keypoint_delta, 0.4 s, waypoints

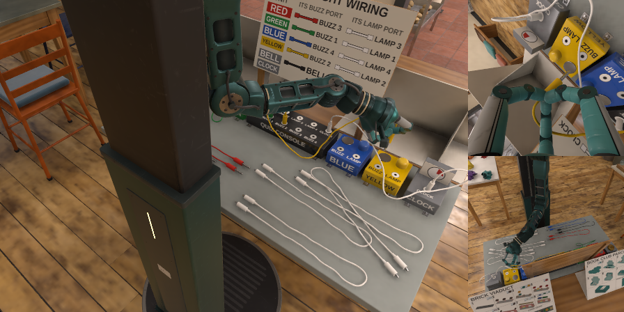R 439 615 719, 67 71 22, -66 42 63, 0, tips 0 -9 137, 5 3 133, -8 5 138. Base. Camera 781, 0 70 71, 100 -1 0

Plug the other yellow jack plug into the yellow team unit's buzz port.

R516525492510493494498498516t500520483i483490483m525486474 B500500500
